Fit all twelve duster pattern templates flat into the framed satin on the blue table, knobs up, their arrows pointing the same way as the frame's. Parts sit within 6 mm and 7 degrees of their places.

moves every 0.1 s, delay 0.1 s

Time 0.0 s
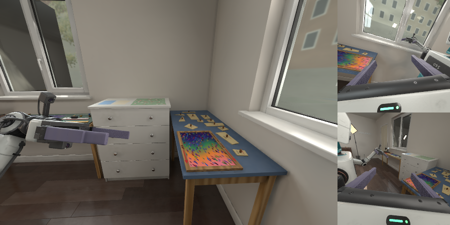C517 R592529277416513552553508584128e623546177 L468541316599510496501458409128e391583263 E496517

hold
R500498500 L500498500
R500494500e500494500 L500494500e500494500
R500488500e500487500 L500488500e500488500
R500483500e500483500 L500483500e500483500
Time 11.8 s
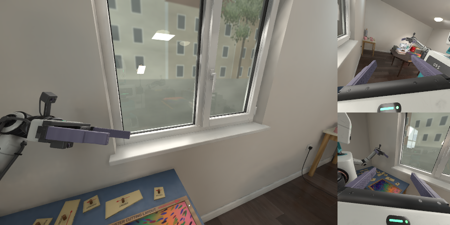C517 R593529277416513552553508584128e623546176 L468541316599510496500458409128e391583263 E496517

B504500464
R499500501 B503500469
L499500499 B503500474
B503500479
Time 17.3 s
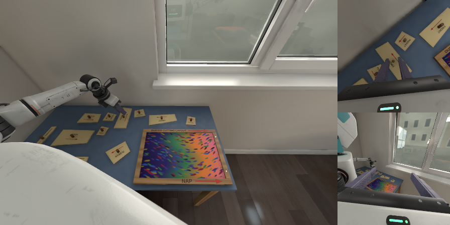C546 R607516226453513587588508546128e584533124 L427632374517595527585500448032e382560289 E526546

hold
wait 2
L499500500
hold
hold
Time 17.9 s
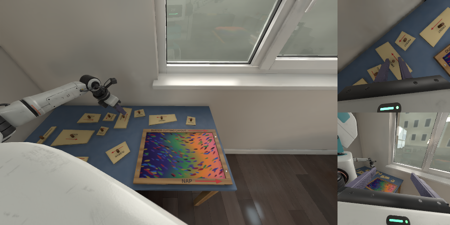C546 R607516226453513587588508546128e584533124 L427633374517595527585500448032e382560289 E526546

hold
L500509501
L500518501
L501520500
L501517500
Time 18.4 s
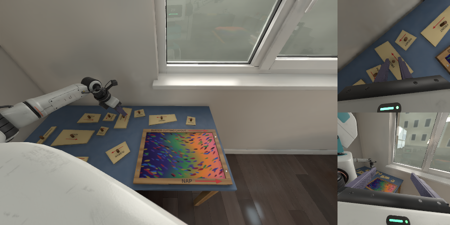C546 R607516226453513587588508546128e584533124 L427637374517595527585500448032e383562289 E526546

L500510500
L500503500
hold
L500500500500500500468
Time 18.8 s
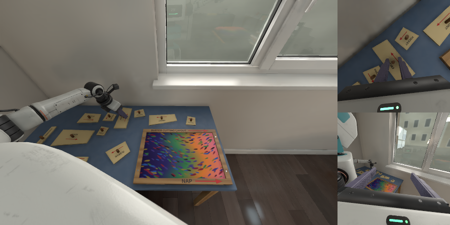C546 R607516226453513587588508546128e584533124 L427641374517595527585500448032e384565289 E526546

hold
hold
hold
hold
hold
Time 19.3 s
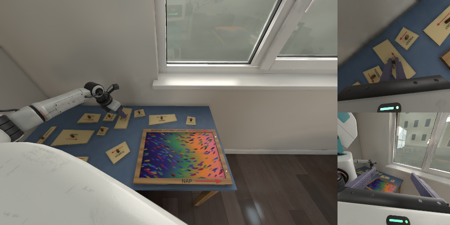C546 R607516226453513587588508546128e584533124 L427641374517595527585500448011e384565289 E526546

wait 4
L500490500
L501480499
L503472496500502500500
L507469491500506500500
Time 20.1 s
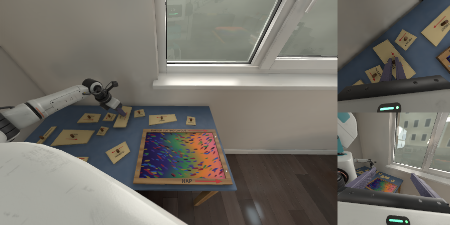C546 R607516226453513587588508546128e584533124 L428634373517595527585500447011e382560288 E526546

L513475483500511500500
L519484476500514500500
L523492471500517500500
L526496468499519500500
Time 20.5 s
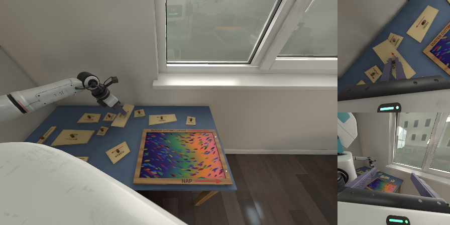C546 R607516226453513587588508546128e584533124 L435626363522595524572501431011e378551286 E526546

L527497467499519499500
L527498467500519499500
L527499467500519500500
L526499467499518500500
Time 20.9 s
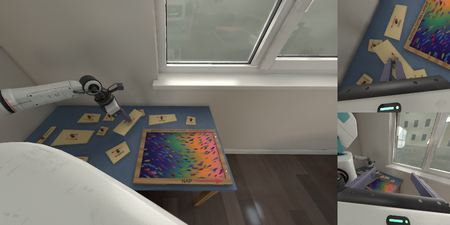C546 R607516226453513587588508546128e584533124 L446625351527595517552501415011e377547286 E526546

L526499467499518500500e501509499
L527499466499519499500
L527500466500519499500
L526501467500519500500
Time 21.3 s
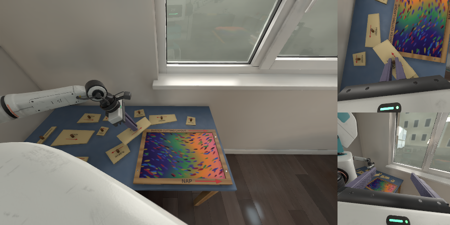C546 R607516226453513587588508546128e584533124 L458625336531595508526500403011e377550285 E526546

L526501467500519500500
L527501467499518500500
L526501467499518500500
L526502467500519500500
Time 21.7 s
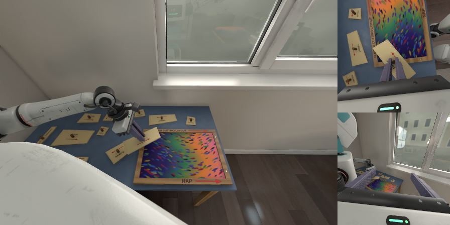C546 R607516226453514587588508546128e584533124 L471626319532595498494500400011e382562287 E526546

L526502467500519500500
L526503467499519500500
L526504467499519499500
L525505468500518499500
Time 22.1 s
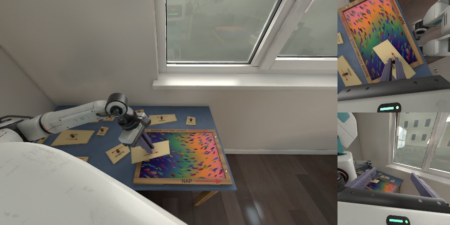C546 R607516226453514587588508546128e584533124 L482627305530595489465500406000e391573291 E526546

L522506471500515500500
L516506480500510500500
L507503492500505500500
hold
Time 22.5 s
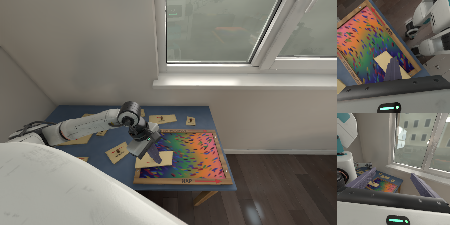C546 R607516226453514587588508546128e584533124 L489629296527595485450500413000e398580293 E526546

hold
L500500500500500500532
hold
hold
hold
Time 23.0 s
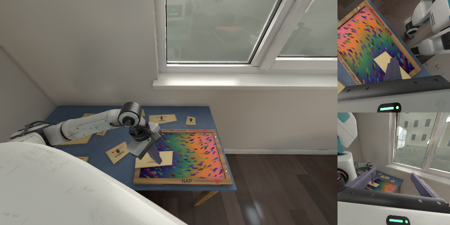C546 R607516226453513587588508546128e584533124 L489629296527595484450500414014e398580293 E526546

hold
hold
hold
L499500501500498500500
L497501503500495501500
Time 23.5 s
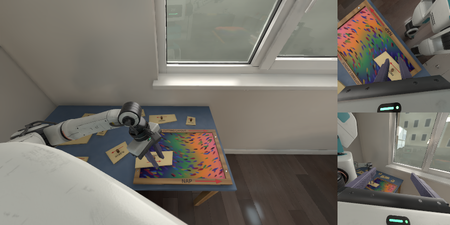C546 R607516226453513587588508546128e584533124 L489629296528595485451500413032e398580293 E526546

L496501505500493501500
L496501506500492501500
L495501506501491502500
L495501506501490502500
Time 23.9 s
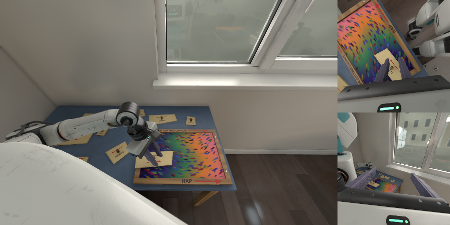C546 R607516226453513587588508546128e584533124 L487629299527596489462500408032e397579292 E526546

L495501506500490501500
L495501506500491501500
L495501506500491502500
L496501505500491502500
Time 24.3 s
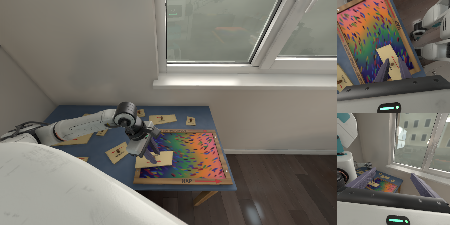C546 R607516226453513587588508546128e584533124 L485630301526596493476499403032e395578291 E526546

L497502505500491501500
L497503504501492501500
L497508503501494501500
L496515503
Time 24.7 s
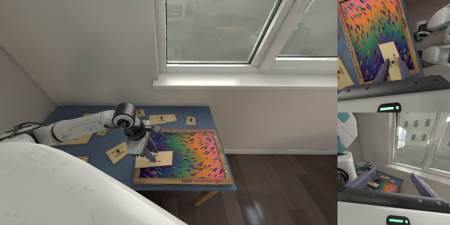C546 R607516226453513587588508546128e584533124 L484631303526597496486500401032e394578290 E526546

L497516502
L499513501
L500508500
L500505500
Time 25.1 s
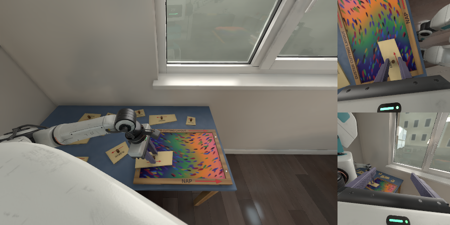C546 R607516226453513587588508546128e584533124 L483638304525597496488500401032e393579288 E526546

hold
hold
L500500500500500500468
hold
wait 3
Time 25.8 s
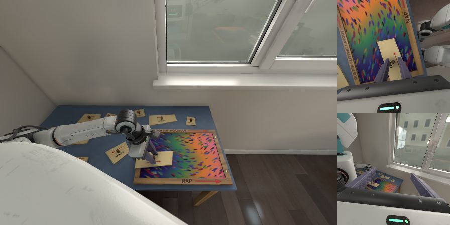C546 R607516226453513587588508546128e584533124 L483638303525597496488500401032e393579288 E526546

hold
hold
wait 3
L500492500
L501483499
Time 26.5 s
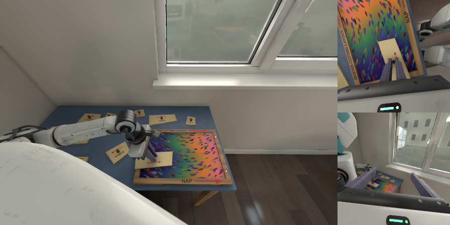C546 R607516226453513587588508546128e584533124 L483638303525597496488499401011e393578288 E526546

L503476497
L506475493500502500500
L510482488500504500500
L513492484500506500500
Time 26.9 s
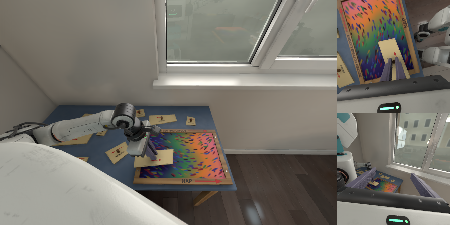C546 R607516226453513587588508546128e584533124 L485628301525597496486500401011e396578292 E526546

L514503483500506500500
L513509485500506500500
L510509490
L506507494
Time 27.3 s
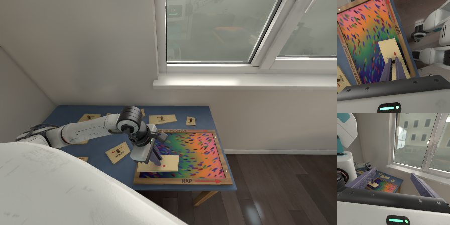C546 R607516226453514587588508546128e584533124 L491629294525597494477500403011e402584292 E526546

L503505496
L501502498500501500500
hold
L500500500
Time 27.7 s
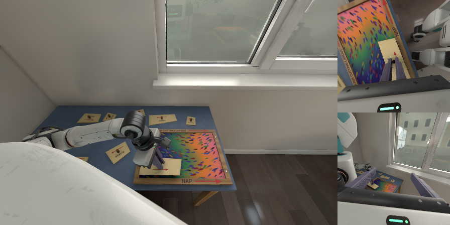C546 R607516226453513587588508546128e584533124 L492631293525597494476500403011e402585292 E526546

hold
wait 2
L500500500500500499500
hold
L500500500499500499500
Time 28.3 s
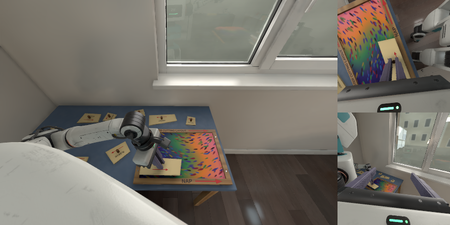C546 R607516226453513587588508546128e584533124 L492631293525597494476500403011e402584292 E526546

L500500500499499498500
hold
L500499499500500499500
L500499499500500499500
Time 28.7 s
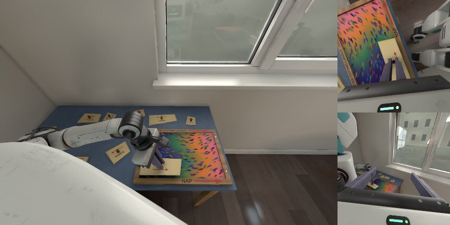C546 R607516226453513587588508546128e584533124 L492631293527596493477500403011e401584291 E526546

L500500500500500498500
hold
hold
hold
